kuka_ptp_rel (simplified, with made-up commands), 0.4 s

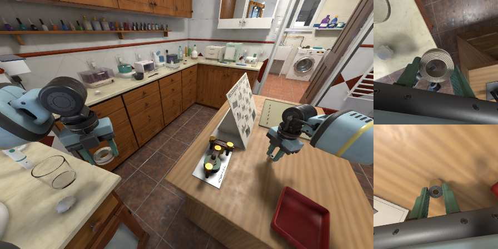R joints 114 40 -89 72 -93 87 -81, 619 -307 47, -1 0 -100, -93 -38 1, 26. L joints 113 66 -70 120 95 -103 -86, 430 317 161, 0 -1 -100, 63 -77 0, 56. Torso joints 371. Base. Head 9 37. Camera 213 13 486, 79 12 -60, 15 -99 0

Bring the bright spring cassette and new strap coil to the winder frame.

R: PTP_REL {A1 -1.38, A2 -1.29, A3 -0.25, A4 -2.57, A5 -0.52, A6 -1.46, A7 -1.23}
R: GRIP(16.0)
L: PTP_REL {A1 -0.04, A2 -0.14, A3 -0.05, A4 -0.25, A5 -0.08, A6 -0.01, A7 -0.12}
L: GRIP(48.5)
